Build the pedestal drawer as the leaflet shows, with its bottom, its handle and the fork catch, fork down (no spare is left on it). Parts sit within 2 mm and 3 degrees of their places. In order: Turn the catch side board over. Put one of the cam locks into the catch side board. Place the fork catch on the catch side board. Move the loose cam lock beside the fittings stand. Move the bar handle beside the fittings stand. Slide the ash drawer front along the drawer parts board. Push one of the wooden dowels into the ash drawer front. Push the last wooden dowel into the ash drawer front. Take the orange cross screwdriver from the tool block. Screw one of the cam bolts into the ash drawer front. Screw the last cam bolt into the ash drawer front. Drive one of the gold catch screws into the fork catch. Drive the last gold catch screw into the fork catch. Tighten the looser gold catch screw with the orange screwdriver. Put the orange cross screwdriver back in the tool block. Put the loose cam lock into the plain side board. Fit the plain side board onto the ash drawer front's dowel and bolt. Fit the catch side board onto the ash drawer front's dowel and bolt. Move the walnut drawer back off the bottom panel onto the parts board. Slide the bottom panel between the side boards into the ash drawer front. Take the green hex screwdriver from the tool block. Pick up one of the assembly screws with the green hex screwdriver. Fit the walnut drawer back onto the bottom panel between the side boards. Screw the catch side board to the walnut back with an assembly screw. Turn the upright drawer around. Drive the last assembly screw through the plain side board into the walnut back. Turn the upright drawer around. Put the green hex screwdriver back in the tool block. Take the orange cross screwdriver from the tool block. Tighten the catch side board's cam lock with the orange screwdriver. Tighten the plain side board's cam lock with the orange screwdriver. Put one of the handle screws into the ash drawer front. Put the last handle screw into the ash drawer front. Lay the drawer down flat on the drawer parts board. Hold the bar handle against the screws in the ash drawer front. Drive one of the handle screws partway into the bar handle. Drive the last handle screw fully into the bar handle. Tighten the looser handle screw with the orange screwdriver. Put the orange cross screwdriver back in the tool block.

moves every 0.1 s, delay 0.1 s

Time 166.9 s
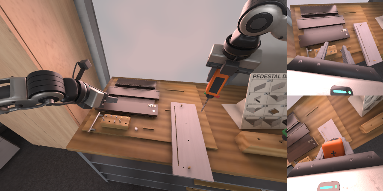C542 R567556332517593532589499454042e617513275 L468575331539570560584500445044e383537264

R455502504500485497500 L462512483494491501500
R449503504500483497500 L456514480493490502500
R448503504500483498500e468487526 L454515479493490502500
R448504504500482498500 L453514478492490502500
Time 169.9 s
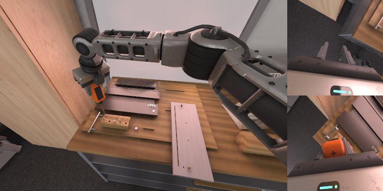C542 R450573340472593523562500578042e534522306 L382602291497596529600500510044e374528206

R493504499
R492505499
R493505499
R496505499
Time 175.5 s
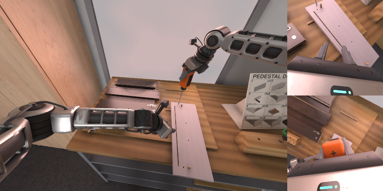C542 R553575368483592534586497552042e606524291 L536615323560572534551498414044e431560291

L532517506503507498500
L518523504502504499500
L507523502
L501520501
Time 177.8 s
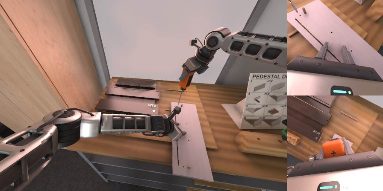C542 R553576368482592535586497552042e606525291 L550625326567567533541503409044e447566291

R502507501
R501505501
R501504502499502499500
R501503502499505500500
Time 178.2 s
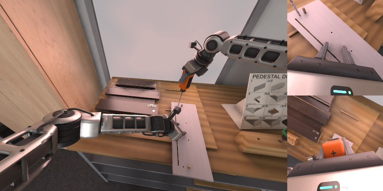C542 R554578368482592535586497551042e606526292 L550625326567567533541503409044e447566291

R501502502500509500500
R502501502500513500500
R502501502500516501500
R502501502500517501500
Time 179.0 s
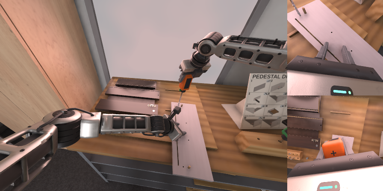C542 R555579368497592539599499512042e604525293 L550625327567567533542503409044e447566291

R503501502500516501500
R502501502500515500500
R502501501500511500500
R502501501500507501500
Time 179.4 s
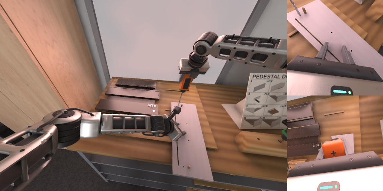C542 R556579368504592539600499491042e602524295 L550625326567567533542503409044e447566291

R501502502500504501500
hold
hold
hold
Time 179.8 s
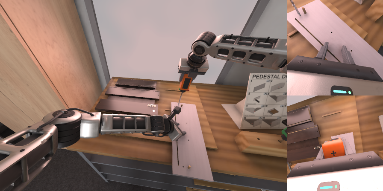C541 R556579368506592539599500485042e602524295 L550625326567567533542503409044e447566291

hold
R501503501
R501504501
R502505501
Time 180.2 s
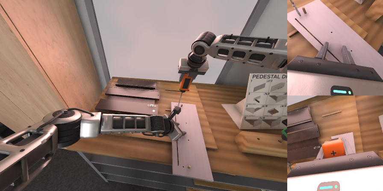C541 R556579368506592539599500485042e602524295 L550625326567567533541503409044e447566291

R502506500
R502507500
hold
R502508501 L495519499
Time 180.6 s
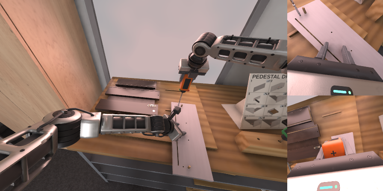C541 R556579368506591540599500485042e603525295 L550625327567567533542503409044e447566291

hold
hold
R502509501
hold
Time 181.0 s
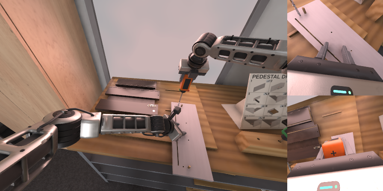C541 R556579368506591540599500485042e603525295 L550625327567567533541503409044e448566291

hold
hold
R502509501
hold
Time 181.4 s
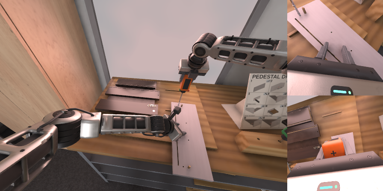C541 R556579368506591540599500485042e603525295 L550625327567567533541503409044e448566291

hold
hold
R502509501
R502510501
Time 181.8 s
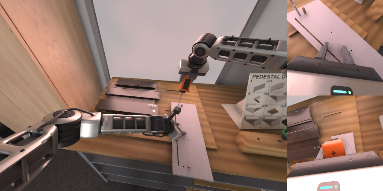C541 R556579368506591540599500485042e603525295 L550625327567567533541503409044e448566291

R503511500
R503513500e499500501
R503514500
R503515500
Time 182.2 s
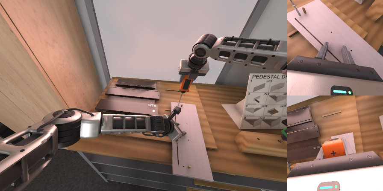C541 R556580368506591541599501485042e603524295 L550625327567567533542503409044e448566292

R503515500
R503516500
hold
hold
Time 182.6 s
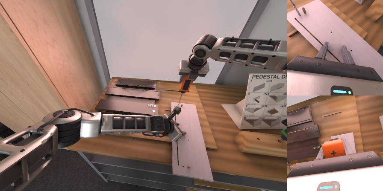C541 R556580368506591541599501486042e604524294 L550625327567567533542503409044e448566292

R503516500
hold
hold
hold
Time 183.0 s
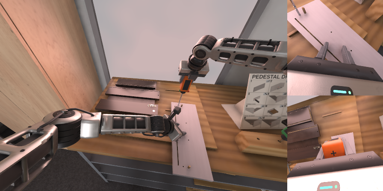C541 R556580368505591542599501486042e604525294 L550625327567567533541503409044e448566292

R504515500
R504516500
hold
hold
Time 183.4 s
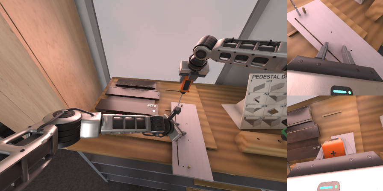C541 R556580368505591542599501486042e604525294 L550625327567567533541503409044e448566292

hold
R503516500
hold
hold
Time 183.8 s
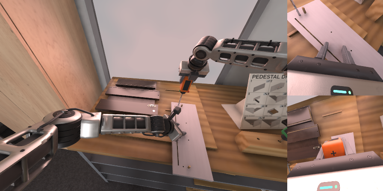C541 R556581368505591542599501486042e604525294 L550625327567567533542503409044e448566292

R503516500
hold
R503516500
hold
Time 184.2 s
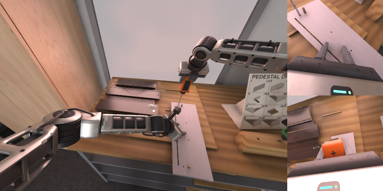C541 R556581368505591542599501486042e604525294 L550625327567567533542503409044e448566292

R504516500
R504517500
hold
hold
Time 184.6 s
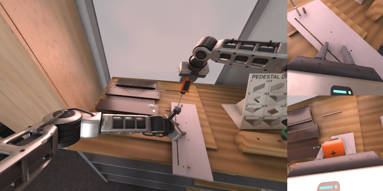C541 R556581368505591542599501487042e604525294 L550625327567567533542503409044e448566292

hold
R504518500
R504519500
R504520499
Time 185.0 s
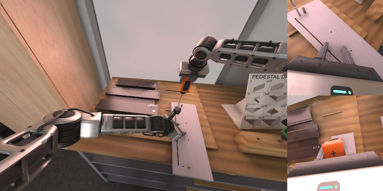C541 R556581368505591542599501487042e604525294 L550625327567567533542503409044e448566292

R504521499496503499500
R505522499
R505524499
R505525499
